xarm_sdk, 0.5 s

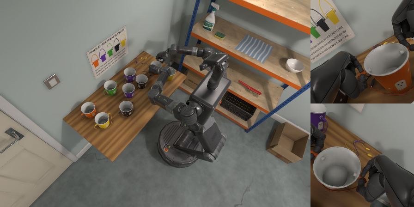R 584 -288 874, -1 16 -99, 100 8 1, 0, tips 18 35 107, 19 54 108, 7 45 63, -10 43 56, -22 42 51. L 573 -146 872, 38 -10 -92, -92 -9 -37, 0, tips 17 -37 106, 19 -55 108, 6 -45 63, -10 -43 56, -22 -42 51. Base. Camera -65 790 2143, 27 -45 -85, -80 -60 7
right.set_servo_cartesian([584.1, -287.5, 873.7, 179.7, -9.4, 94.7])
right.set_gripper_position(0)
right.move_thumb(18.1, 35.4, 107.0)
right.move_index(18.8, 53.9, 108.2)
right.move_middle(6.7, 45.0, 62.7)
right.move_ring(-9.8, 43.2, 55.7)
right.move_little(-22.0, 41.8, 50.8)
left.set_servo_cartesian([573.3, -146.2, 871.6, -158.1, -7.1, -87.1])
left.set_gripper_position(0)
left.move_thumb(17.4, -37.1, 105.7)
left.move_index(18.9, -55.2, 107.7)
left.move_middle(6.5, -44.7, 63.1)
left.move_ring(-9.9, -42.9, 56.1)
left.move_little(-21.8, -41.8, 50.9)
base.move(0.0, 0.0, 0.0)

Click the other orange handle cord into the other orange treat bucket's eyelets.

right.set_servo_cartesian([583.5, -279.1, 874.6, 179.8, -9.5, 93.7])
right.set_gripper_position(2)
right.move_thumb(20.1, 52.4, 97.0)
right.move_index(22.8, 36.9, 94.2)
right.move_ring(-10.0, 42.6, 56.2)
right.move_little(-21.5, 41.5, 51.7)
left.set_servo_cartesian([573.7, -156.2, 872.6, -158.1, -7.0, -85.8])
left.move_thumb(19.4, -52.1, 97.7)
left.move_index(22.7, -39.2, 94.8)
left.move_middle(6.5, -44.7, 63.7)
left.move_ring(-10.1, -42.5, 55.9)
left.move_little(-21.5, -41.8, 50.8)
